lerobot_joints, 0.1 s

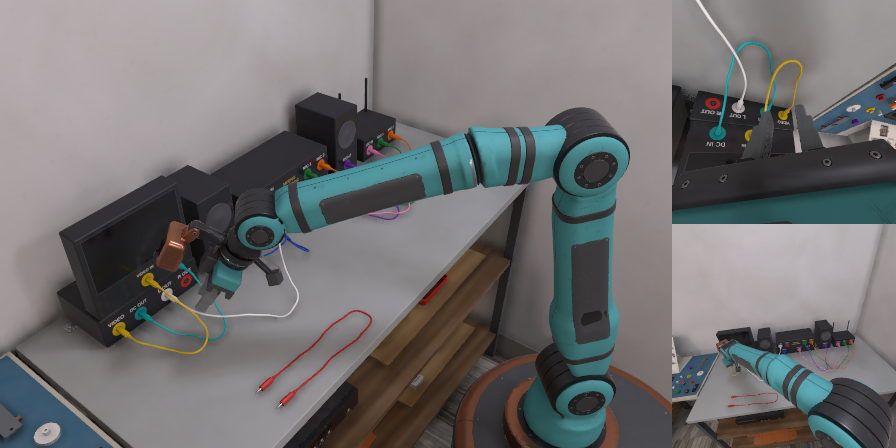R joints -38 6 99 -5 41 4, 681 470 136, 47 30 -83, -59 81 -4, 29. Camera -19 1035 955, 45 -66 -60, -83 -56 -2
{"j1.pos": -38.0, "j2.pos": 6.4, "j3.pos": 98.8, "j4.pos": -4.7, "j5.pos": 41.2, "j6.pos": 4.1, "grip.pos": 26}

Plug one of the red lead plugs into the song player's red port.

{"j1.pos": -35.3, "j2.pos": 4.1, "j3.pos": 102.9, "j4.pos": 17.6, "j5.pos": 41.4, "j6.pos": -25.9, "grip.pos": 26}
